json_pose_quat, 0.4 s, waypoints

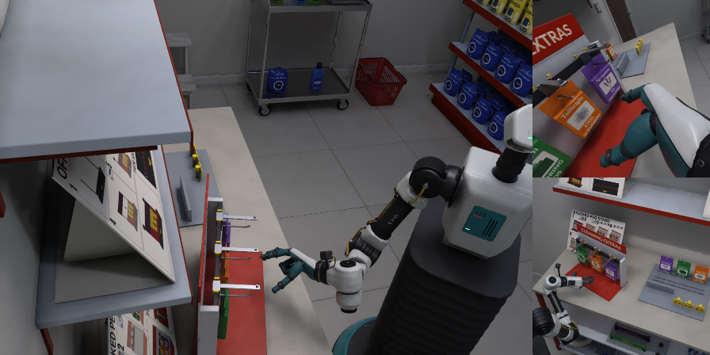R 402 -494 132, 56 -68 -47, -76 -64 1, 96, tips 15 -12 123, 23 102 126, 6 107 125, -10 40 66, -22 39 59. Base. Camera 1246 -221 1226, -71 -27 -65, -43 90 10
{"arm": {"position": [0.402, -0.494, 0.132], "rotation": [0.223, 0.778, -0.358, 0.466], "gripper": 0.096, "thumb": [0.015, -0.012, 0.123], "index": [0.023, 0.102, 0.126], "middle": [0.006, 0.107, 0.125], "ring": [-0.010, 0.040, 0.066], "little": [-0.022, 0.039, 0.059]}, "base": [0.000, 0.000, 0.000]}

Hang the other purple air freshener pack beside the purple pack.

{"arm": {"position": [0.370, -0.503, 0.126], "rotation": [0.208, 0.793, -0.338, 0.462], "thumb": [0.015, -0.013, 0.123], "index": [0.024, 0.106, 0.124], "ring": [-0.010, 0.040, 0.065], "little": [-0.021, 0.039, 0.059]}}
